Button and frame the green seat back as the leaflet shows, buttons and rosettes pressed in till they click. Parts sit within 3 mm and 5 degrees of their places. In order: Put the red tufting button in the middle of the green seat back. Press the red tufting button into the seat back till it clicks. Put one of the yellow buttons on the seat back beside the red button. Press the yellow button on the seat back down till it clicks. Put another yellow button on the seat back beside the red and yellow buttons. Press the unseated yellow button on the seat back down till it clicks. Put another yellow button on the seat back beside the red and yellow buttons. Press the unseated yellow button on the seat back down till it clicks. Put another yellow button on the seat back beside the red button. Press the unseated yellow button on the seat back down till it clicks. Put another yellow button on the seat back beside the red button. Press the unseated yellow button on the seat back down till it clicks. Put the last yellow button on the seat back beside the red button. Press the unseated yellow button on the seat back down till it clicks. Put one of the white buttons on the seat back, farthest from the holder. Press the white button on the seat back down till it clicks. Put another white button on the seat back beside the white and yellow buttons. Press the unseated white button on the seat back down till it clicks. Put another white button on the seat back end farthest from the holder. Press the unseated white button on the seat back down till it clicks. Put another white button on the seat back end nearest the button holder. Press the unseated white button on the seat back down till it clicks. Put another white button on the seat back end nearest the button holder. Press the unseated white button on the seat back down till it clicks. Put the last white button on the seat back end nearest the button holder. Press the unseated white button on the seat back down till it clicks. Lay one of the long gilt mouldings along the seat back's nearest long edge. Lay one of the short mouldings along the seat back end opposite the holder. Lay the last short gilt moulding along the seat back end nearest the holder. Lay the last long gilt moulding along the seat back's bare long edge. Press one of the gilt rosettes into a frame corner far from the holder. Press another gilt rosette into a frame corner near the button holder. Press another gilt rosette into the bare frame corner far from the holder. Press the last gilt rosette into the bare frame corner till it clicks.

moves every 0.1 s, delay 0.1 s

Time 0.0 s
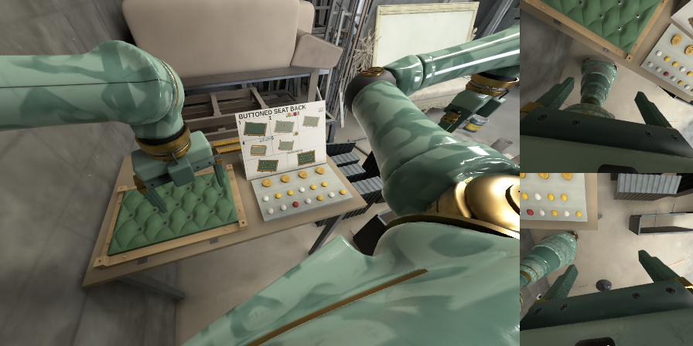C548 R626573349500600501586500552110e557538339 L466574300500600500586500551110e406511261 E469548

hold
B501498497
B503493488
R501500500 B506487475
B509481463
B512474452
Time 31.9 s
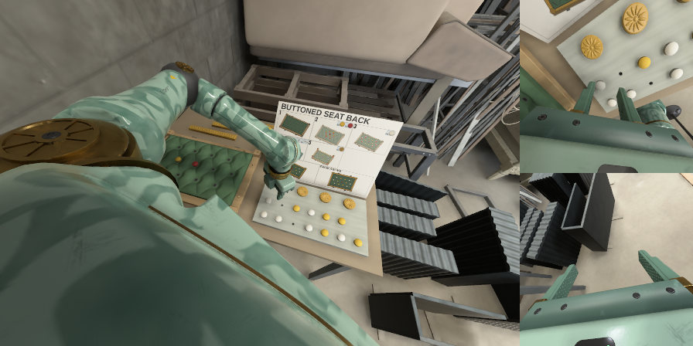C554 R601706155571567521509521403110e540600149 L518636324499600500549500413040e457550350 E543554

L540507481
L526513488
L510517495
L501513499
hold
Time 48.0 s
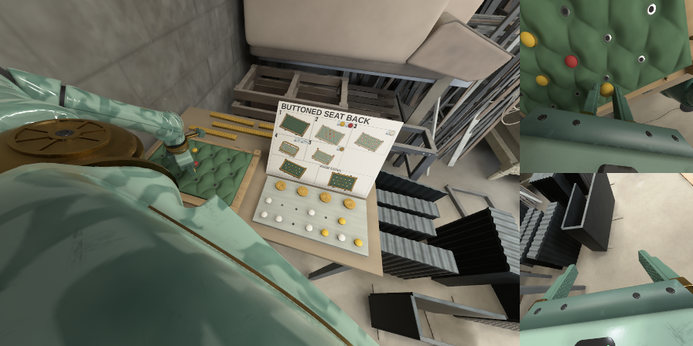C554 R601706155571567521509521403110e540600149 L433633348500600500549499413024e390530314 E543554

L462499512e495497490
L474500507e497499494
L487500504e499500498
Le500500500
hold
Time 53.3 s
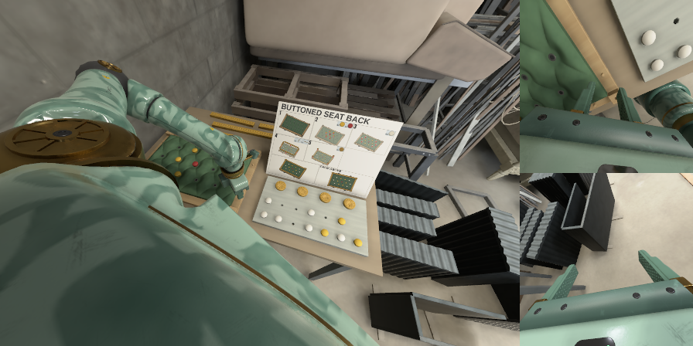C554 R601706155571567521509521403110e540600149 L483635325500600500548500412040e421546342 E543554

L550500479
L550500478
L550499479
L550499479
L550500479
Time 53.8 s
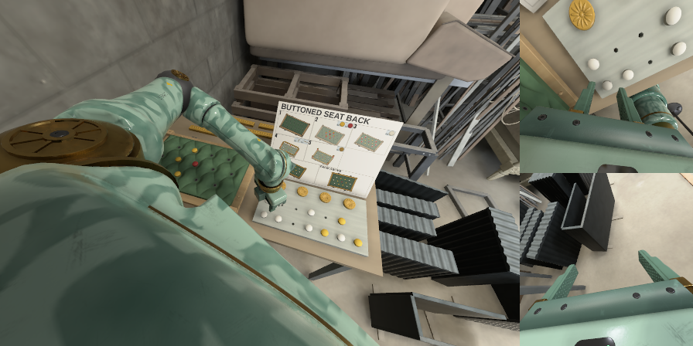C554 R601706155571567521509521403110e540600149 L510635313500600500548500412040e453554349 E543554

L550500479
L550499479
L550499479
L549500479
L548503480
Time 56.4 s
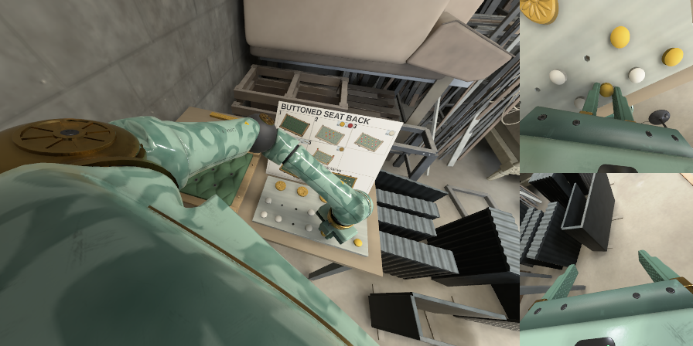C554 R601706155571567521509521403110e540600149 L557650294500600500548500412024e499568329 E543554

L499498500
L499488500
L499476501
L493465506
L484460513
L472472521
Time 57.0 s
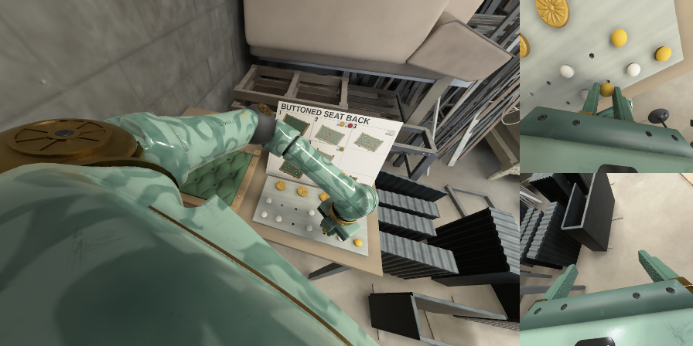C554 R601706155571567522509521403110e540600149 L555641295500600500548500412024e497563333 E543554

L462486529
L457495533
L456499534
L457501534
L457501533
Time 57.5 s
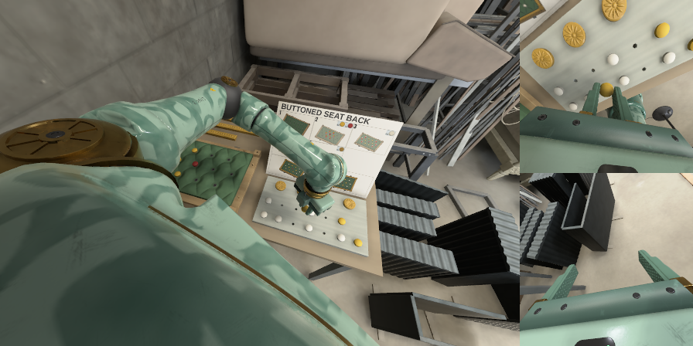C554 R601706155571567522509521403110e540600149 L536632310500600500548500412024e476555346 E543554

L456501533
L456500533
L457500532
L457500533
L457500533
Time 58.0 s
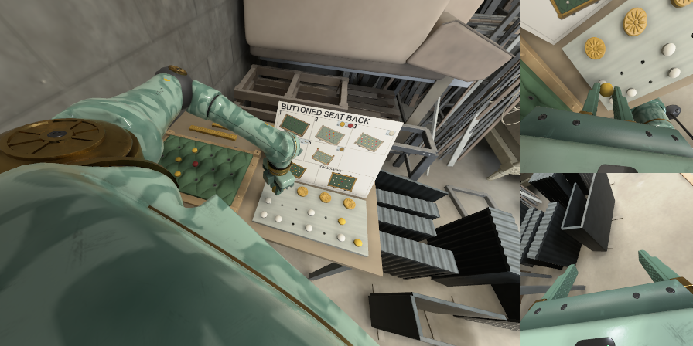C554 R601706155571567522509521403110e540600149 L512633328500600500548499412024e448551349 E543554

L457500533
L458500533
L458500533
L457500533
L457500533
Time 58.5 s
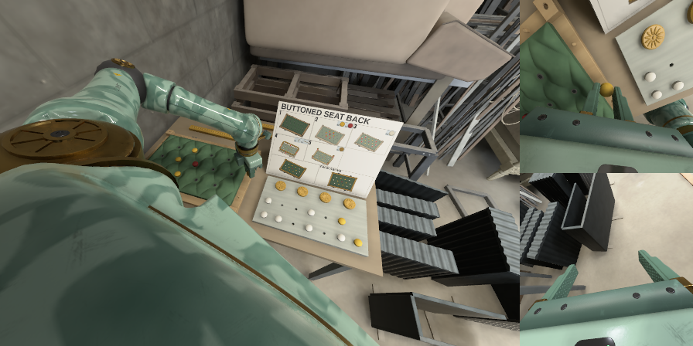C554 R601706155571567522509521403110e540600149 L489633347500600500548499412024e424546343 E543554

L458499532
L457499533
L458500533
L458500533
L458500532
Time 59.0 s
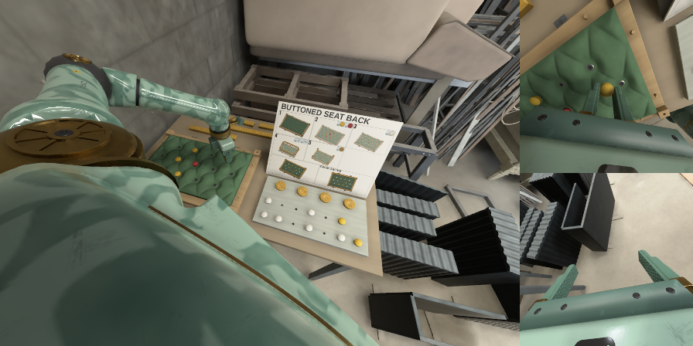C554 R601706155571567522509521403110e540600149 L465633365500600499548499413024e410541336 E543554

L461500530
L469499524
L479499516
L489500508
hold
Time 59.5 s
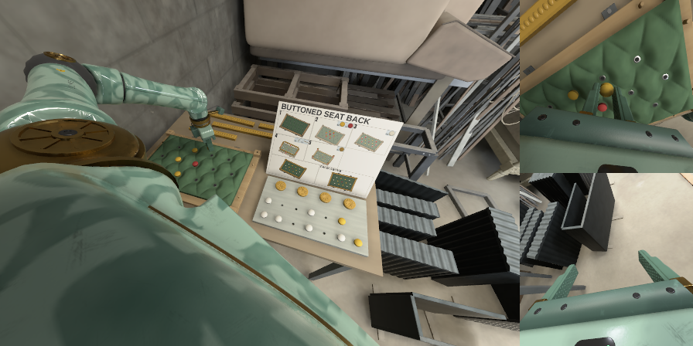C554 R601706155571567521509521403110e540600149 L447633379500600500548499412024e407539333 E543554

L500499500
hold
hold
hold
hold
L500511500
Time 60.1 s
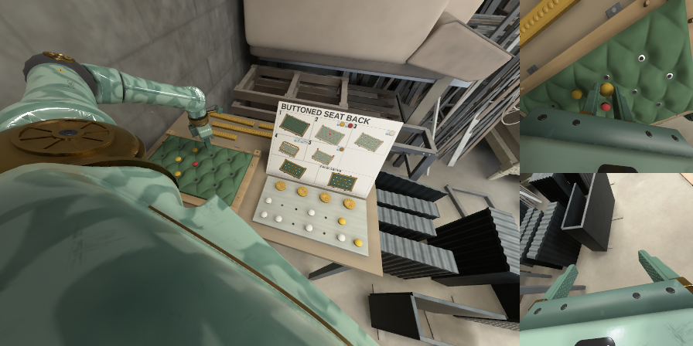C554 R601706155571567521509521403110e540600149 L446633380500600500548500412024e407539333 E543554

L500521500
L500523501
L500519501
L500514500
L500509499500500500510
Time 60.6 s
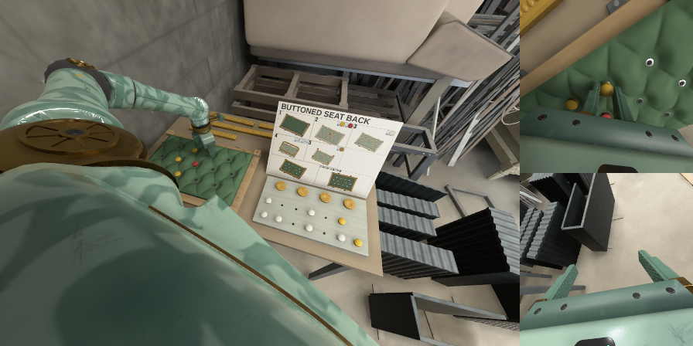C554 R601706155571567521509521403110e540600149 L446643380500600500548500412024e410543335 E543554

L500504500500500500508
L500501500
hold
hold
L500493500
L500488500500500500469
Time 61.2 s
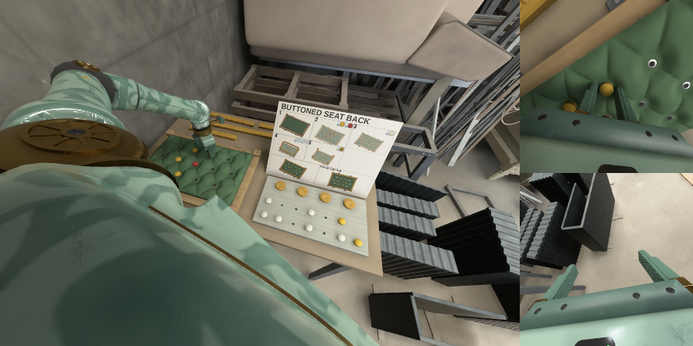C554 R601706155571567521509521403110e540600149 L446645380500600500548500412032e411544336 E543554

L500491500
hold
hold
hold
L500504500
L500509500
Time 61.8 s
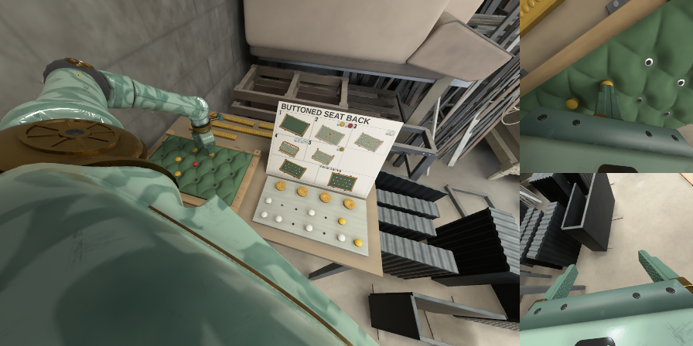C554 R601706155571567521509521403110e540600149 L446641380500600500548500412000e410543335 E543554

L500511500e507502505
L500511500
L500511500
hold
hold
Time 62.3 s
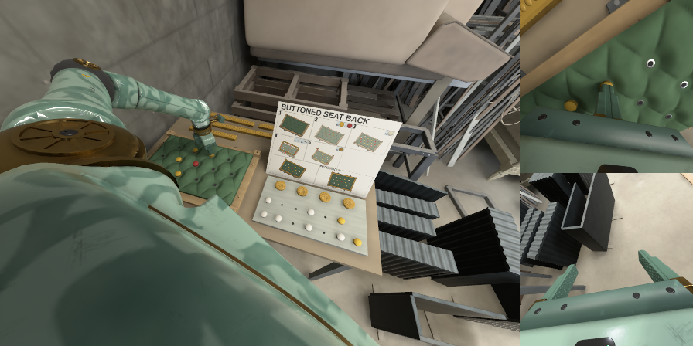C554 R601706155571567522509522403110e541600150 L446644382500600500548500413000e412543337 E543554

L500500499
L503489498500500500515
L515479491500500500500
L529477481500500500525
L540486476
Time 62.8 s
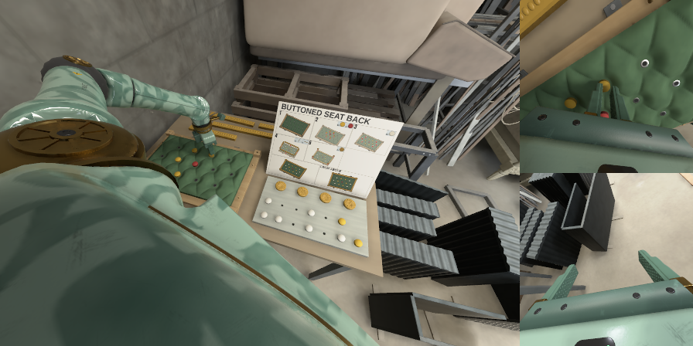C554 R601706155571567521509521403110e541600149 L449639378500600500548500412015e410541335 E543554

L545496475500500500506
L546500474
L546500473
L545500473
L545500473e528505515
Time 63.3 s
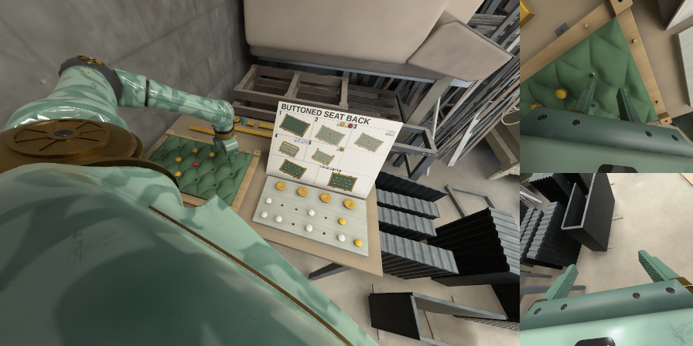C554 R601706155571567521509521403110e541600149 L473636365500600500549500413040e416543339 E543554

L546500473
L546499473
L545500472
L546500472
L546500473
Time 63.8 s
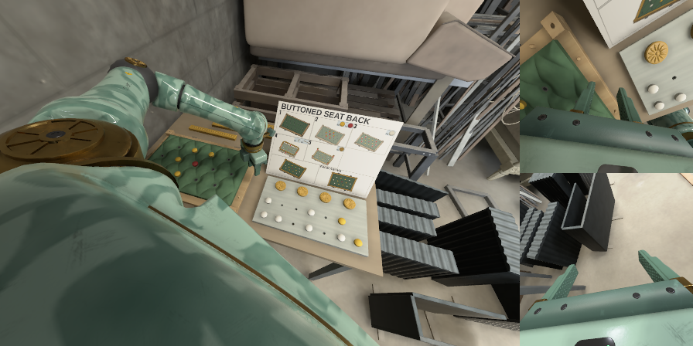C554 R601706155571567521509521403110e540600149 L498635349500600500548500413040e433547346 E543554

L545500474
L545499473
L545499473
L545500473
L546500472
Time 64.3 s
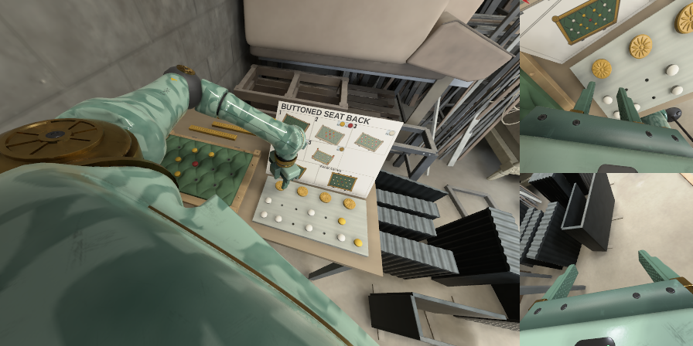C554 R601706155571567521509521403110e540600149 L522635335499600500549500413040e457552349 E543554

L546499473
L545499473
L545500473e548503484
L545500473
L545499473
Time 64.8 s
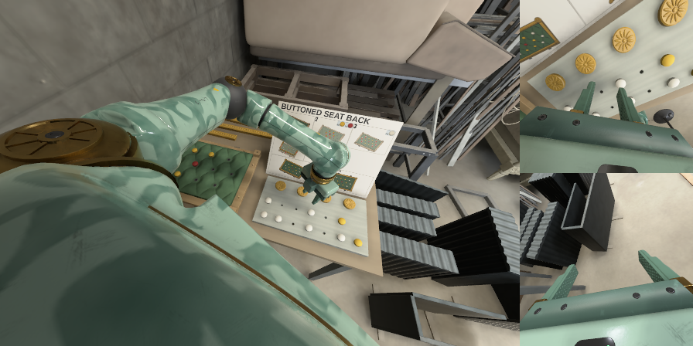C554 R601706155571567521509521403110e540600149 L548635319499600500549500413040e484555343 E543554

L544500473
L544503474
L539507477
L524514485
L509519494
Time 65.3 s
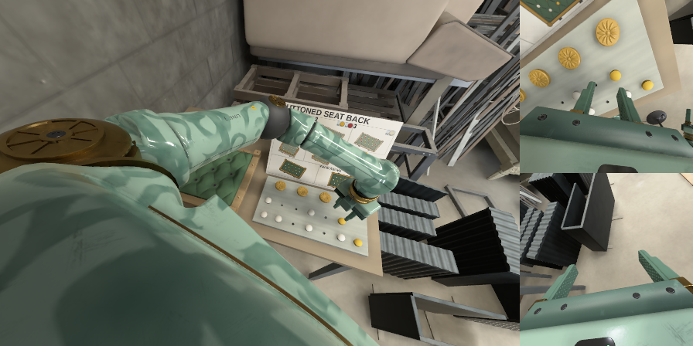C554 R601706155571567521509521403110e540600149 L571637305499600500549500413040e507558328 E543554

L501513500
hold
hold
hold
hold
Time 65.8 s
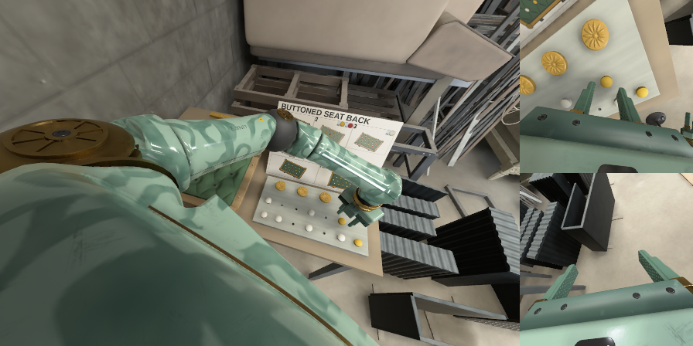C554 R601706155571567521509521403110e540600149 L574642303500600500548500412040e509562324 E543554

hold
hold
L500509501
L501518501
L500520500
L500515500
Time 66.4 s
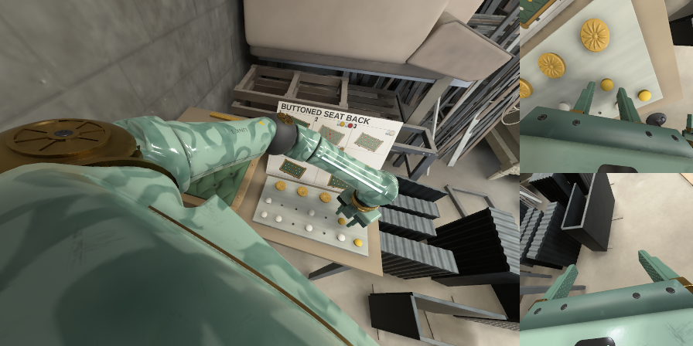C554 R601706155571567521509521403110e540600149 L574646304500600500548500413040e509564322 E543554

L500509500
hold
hold
L500499500500500500460
hold
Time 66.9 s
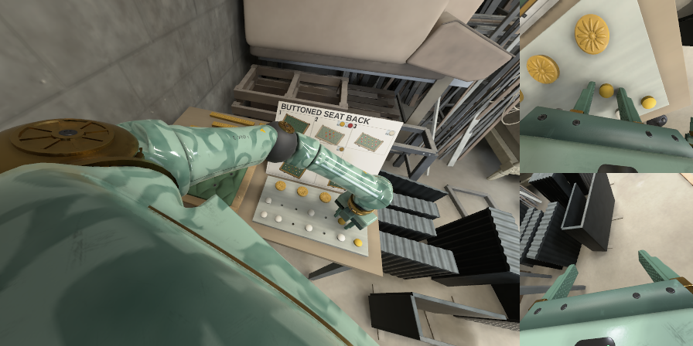C554 R601706155571567521509521403110e540600149 L574650304500600500548500413040e510567320 E543554

hold
hold
L499498499
L499487500
L498475501
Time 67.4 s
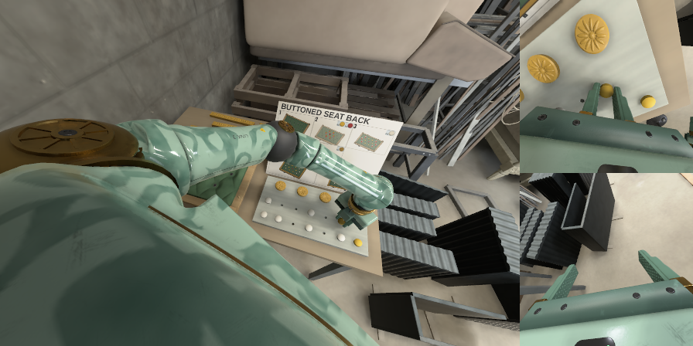C554 R601706155571567521509521403110e540600149 L574648304500600500548500412024e509566322 E543554

L489464504
L478460506e482472530
L463471511e470476534
L452488515
L447497516
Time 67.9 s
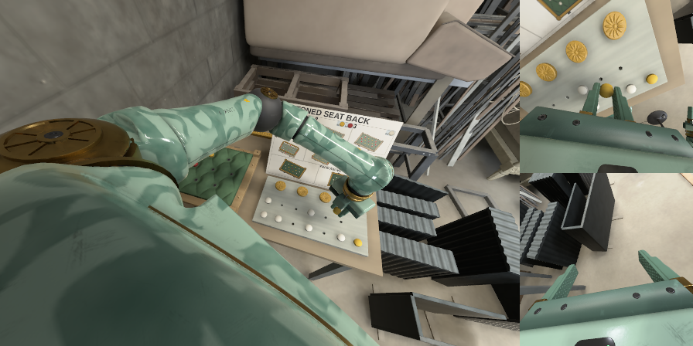C554 R601706155571567522509521403110e540600149 L562633308501600500548500412024e501556334 E543554

L446499516
L445500517
L445500517
L445501517
L446501516
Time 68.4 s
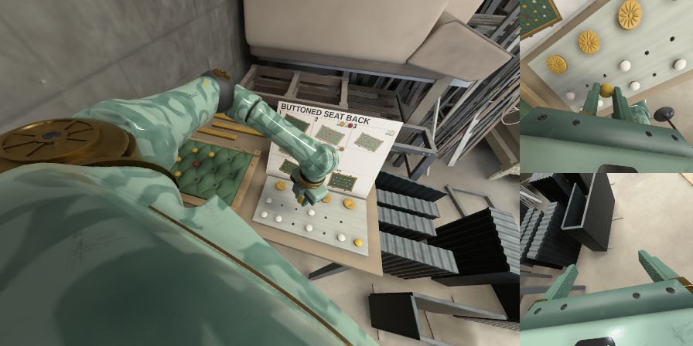C554 R601706155571567522509521403110e540600149 L533633317500600500548500412024e475552347 E543554

L446500516
L446500516
L445501517
L445501517
L446500516
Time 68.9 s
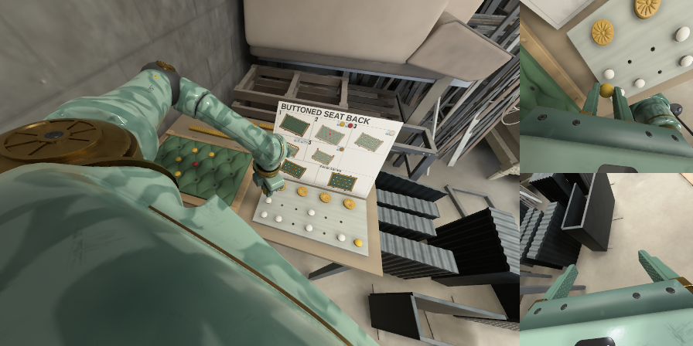C554 R601706155571567522509521403110e540600149 L504633326500600500548500412024e444549349 E543554

L447500516
L446500516
L446500516
L446500516
L446500516
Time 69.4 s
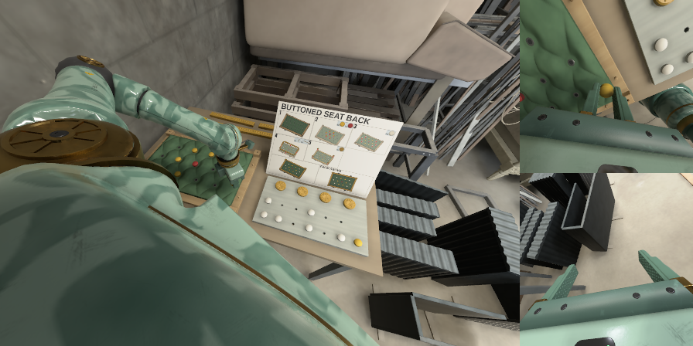C554 R601706155571567522509521403110e540600149 L474633335500600500548500412024e414543338 E543554

L447499516
L447499516
L447500516e472488469
L450500515e478491471
L461500512
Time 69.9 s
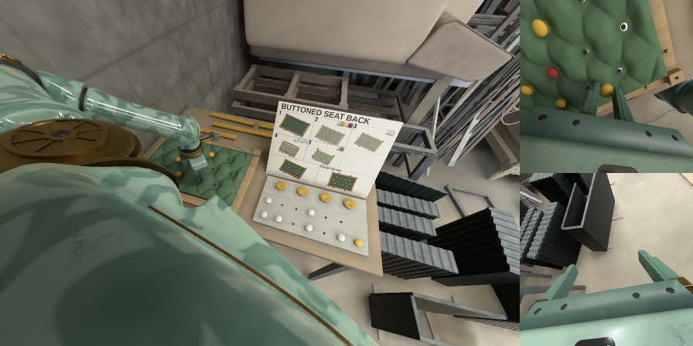C554 R601706155571567522509521403110e540600149 L445633344500600500549500413024e394534320 E543554

L473500509
L486499505
hold
hold
hold
hold
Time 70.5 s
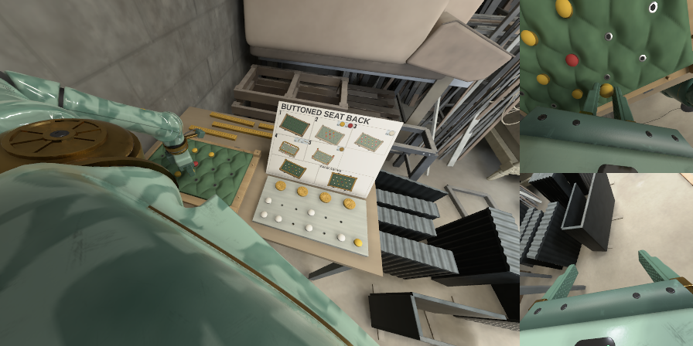C554 R601706155571567521509521403110e540600149 L435633347500600500549500413024e390532314 E543554

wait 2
L501511500
L501521500
L501523500
L501519500
L500514500
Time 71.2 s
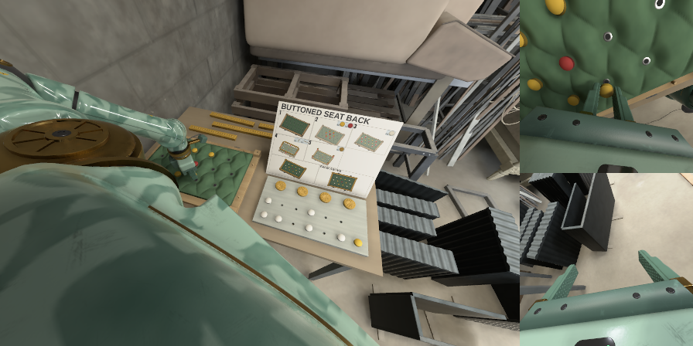C554 R601706155571567521509521403110e540600149 L436640347500600500549500413024e393534318 E543554

L500509500500500500510
L500504500500500500508
L500501500
hold
L500499500
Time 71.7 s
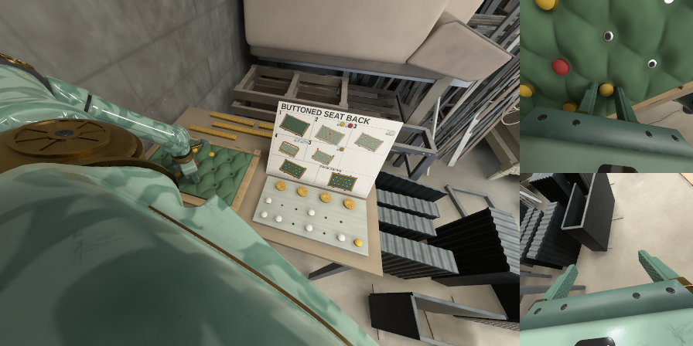C554 R601706155571567521509521403110e540600149 L436644347500600500549500413032e395535321 E543554

L500494500
L500489500
L500491500
hold
hold
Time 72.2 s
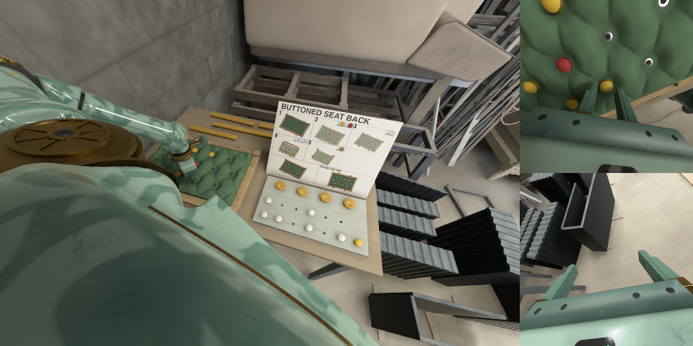C554 R601706155571567521509521403110e540600149 L436641347500600500549500413032e394534320 E543554

L500500500500500500469
hold
hold
hold
hold
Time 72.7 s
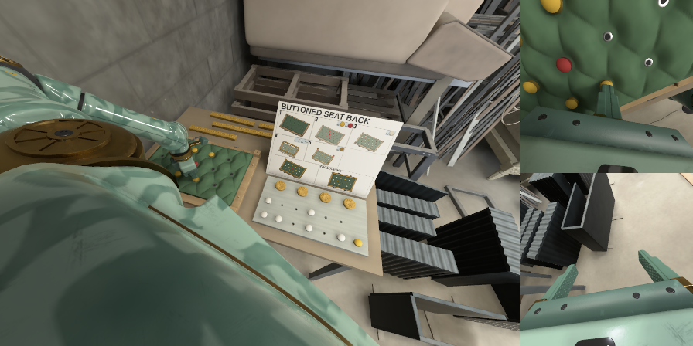C554 R601706155571567521509521403110e540600149 L436641347500600500549500413000e394534319 E543554

L500504500
L500509500
L500511500
L500511500
L500511500
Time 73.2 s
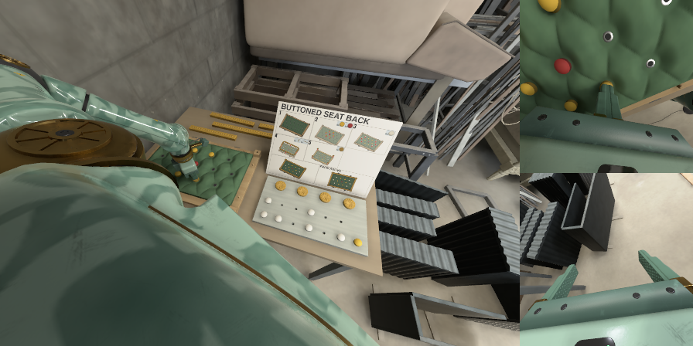C554 R601706155571567522509522403110e540600150 L436643348500600500549500413000e395535321 E543554

hold
hold
L500499499
L504487498499500500516e492498491
L520478492
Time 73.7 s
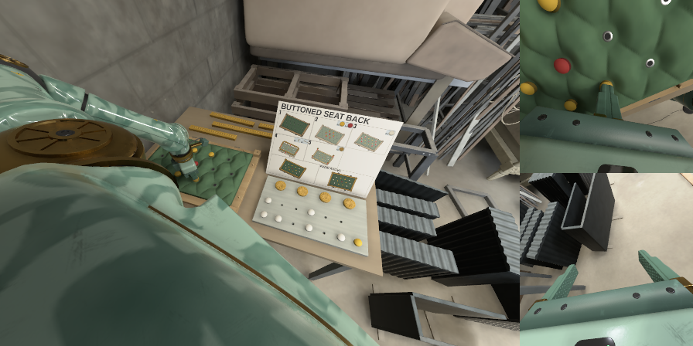C554 R601706155571567521509521403110e540600149 L436642347500600500549500413000e394534320 E543554

L536479484500500499529
L547488480
L551497480500500500505
L552500480
L552500479
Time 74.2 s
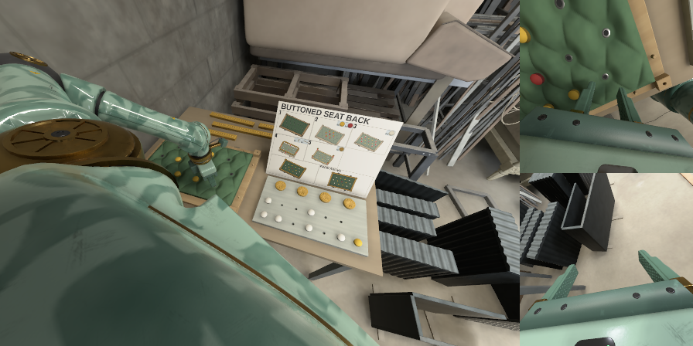C554 R601706155571567521509521403110e540600149 L458635338500600500548500413040e399537325 E543554

L552500477
L552499478e546514531
L552499478e551513529
L553500479
L552500479
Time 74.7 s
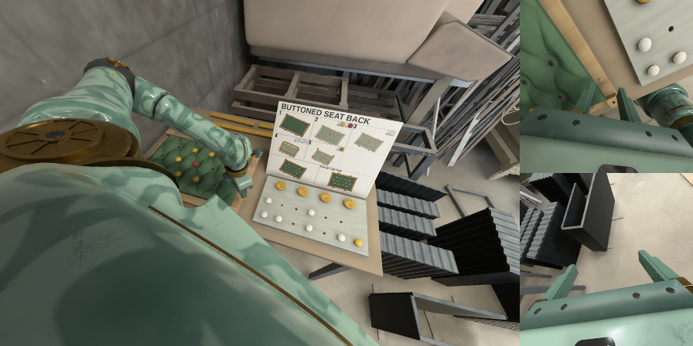C554 R601706155571567521509521403110e540600149 L486635326500600500548500412040e422545342 E543554

L552499478
L552500478
L552500478
L551499479
L552499478
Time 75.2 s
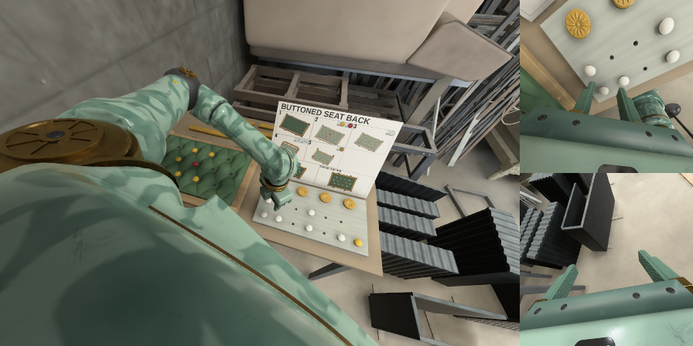C554 R601706155571567521509521403110e540600149 L515635314499600500549500413040e454552349 E543554

L552500478
L552500478
L552499478
L552499479
L552499479
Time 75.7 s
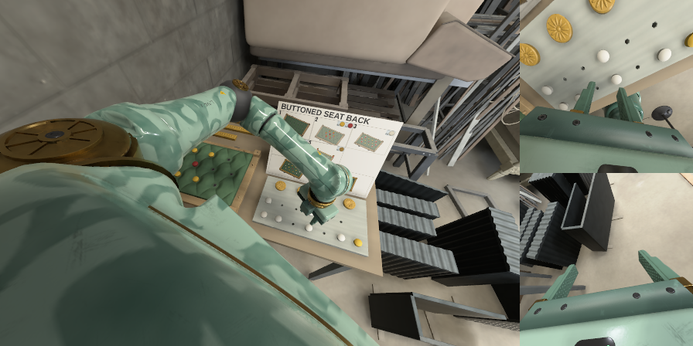C554 R601706155571567521509521403110e540600149 L543635302499600500549500413040e485556343 E543554

L552500479
L552500479
L551500479
L549503480
L545507482
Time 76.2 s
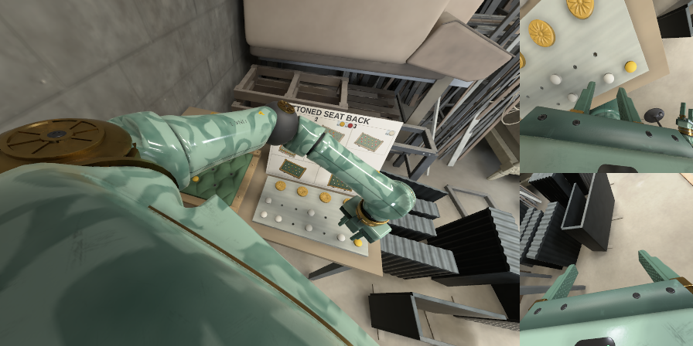C554 R601706155571567521509521403110e540600149 L572636289499600499549500413040e509558325 E543554

L529514489
L512519496
L503514501
hold
hold
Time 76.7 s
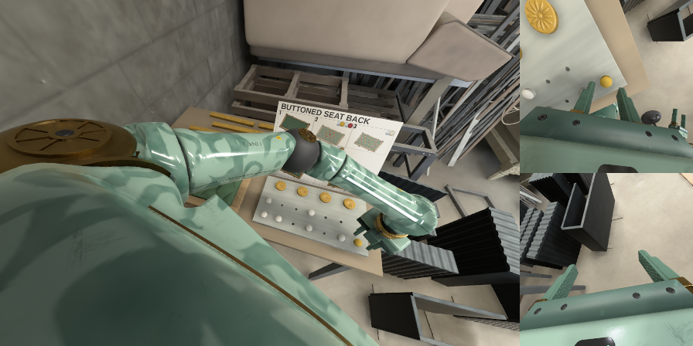C554 R601706155571567521509521403110e540600149 L583642285500600499549500413040e519564310 E543554

hold
hold
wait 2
L500509500
L501518501501500500500
L501520501
